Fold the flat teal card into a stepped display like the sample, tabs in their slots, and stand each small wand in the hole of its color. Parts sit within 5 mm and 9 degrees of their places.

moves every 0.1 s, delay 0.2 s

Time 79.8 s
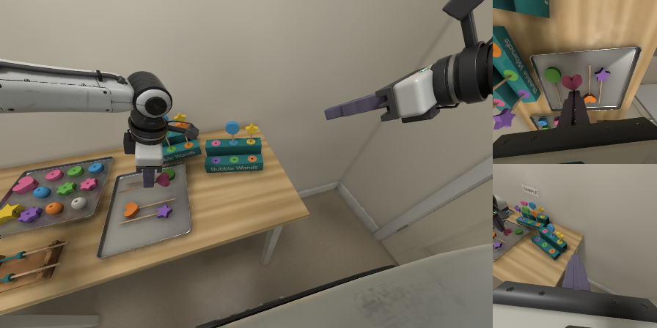C548 R547554336455565562581500559000e635539255 L432597319462593498536512408003e406511272

L520487531531483492500
L522485530530483489500
L523484529529483487500
L523483528529484485500
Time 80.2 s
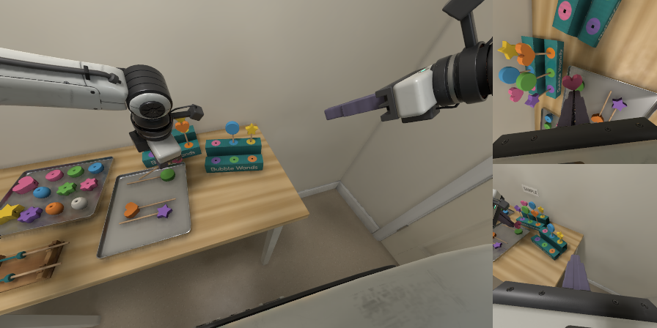C548 R547554336455565562581500559000e635539255 L440591332468590530560544433003e406505269

L524482526528485483500
L526480523527486481500e500501501
L527480521527487479500e500505503
L528479519527489477500e499511505
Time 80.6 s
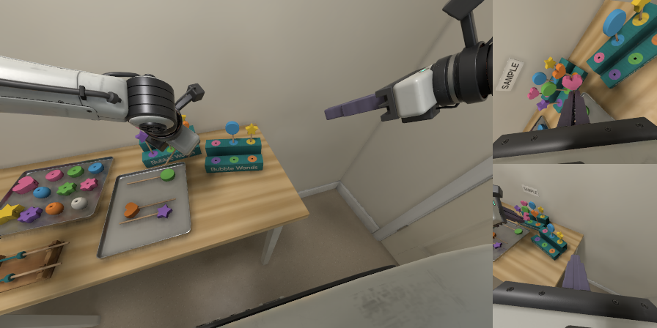C548 R547554336455565562581500559000e635539255 L451583344477576560583548472003e406504269

L528479516526491475500e497517506
L527480513523493476500e498521508
L525483511520495478500e500522509
L521492511514497485500e506518510
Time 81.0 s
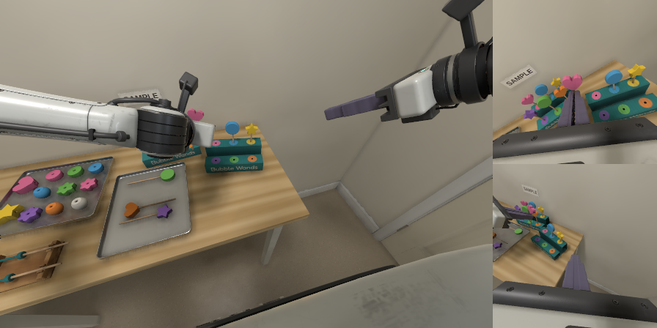C548 R547554335455565562581500559000e635539255 L463574352488554583598520501003e406508271

L516501512507499492500
L512506512
L509507510501500499500
L505505506
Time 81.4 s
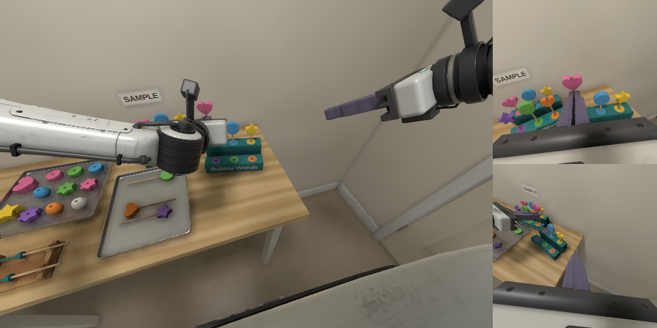C548 R547554335455565562581500559000e635539255 L472572357494541591600500506003e408516275

L502502503
hold
hold
L500501499
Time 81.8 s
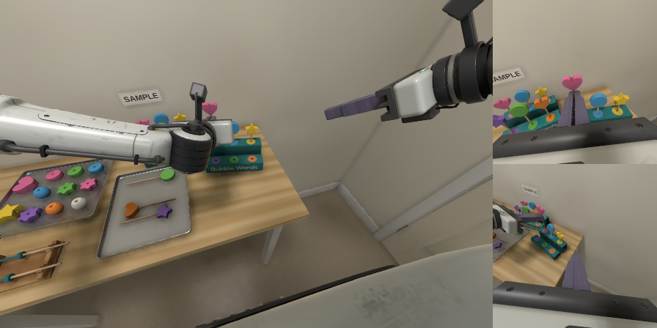C548 R547554336455565562581500559000e635539255 L474574359494540591600500506003e411519277

L500502499499500500500
L500503498
L499504498
L499505499
L500507500
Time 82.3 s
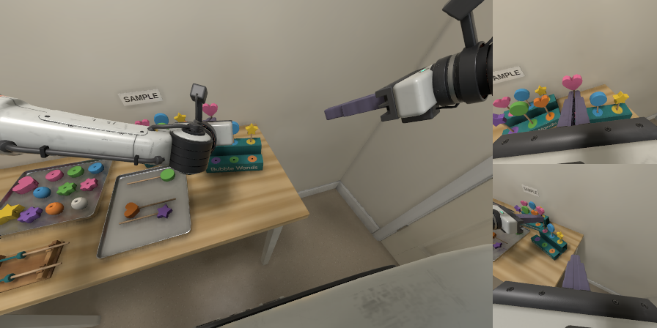C548 R547554336455565562581500559000e635539255 L474575359495541591600500506003e411519277

L500509500
L500511500e502504502
L500517500e503507503
L500522500e503513504
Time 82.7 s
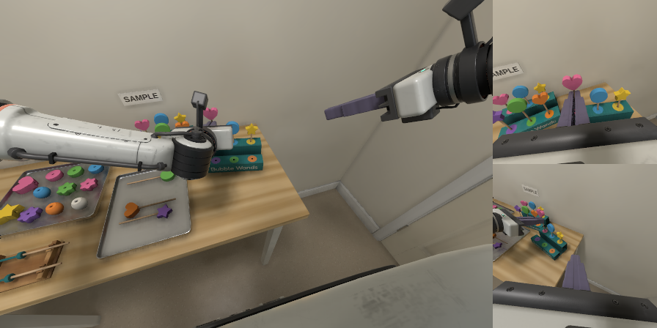C548 R547554336455565562581500559000e635539255 L474578359494541591600500506003e411521278

L500524500e503515504
L501523500e502513503
L501517500
L500511500
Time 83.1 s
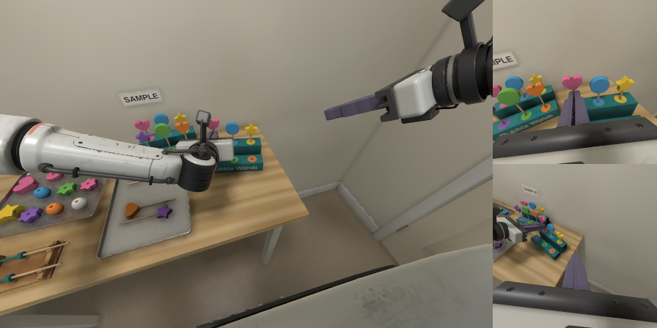C548 R547554335455565562581500559000e635539255 L474588359494541591600500506003e412526279

L500506499
L500504499
hold
hold
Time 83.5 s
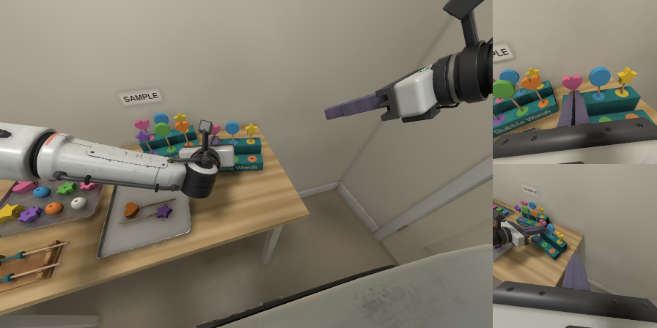C548 R547554336455565562581500559000e635539255 L474592358494541591600500506003e413530280

L500500500500500500517
hold
hold
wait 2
L500500496
